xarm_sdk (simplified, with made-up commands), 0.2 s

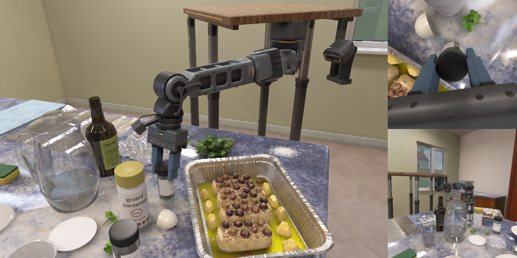R 789 -623 101, 13 -17 -98, -79 -62 0, 45. Camera 1432 -698 528, -88 22 -43, 25 97 -4
arm.set_servo_cartesian([788.9, -623.3, 101.4, 179.7, -12.5, -51.7])
arm.set_gripper_position(403)

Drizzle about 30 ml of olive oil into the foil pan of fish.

arm.set_servo_cartesian([807.3, -619.2, 125.6, 179.7, -15.7, -50.3])
arm.set_gripper_position(359)
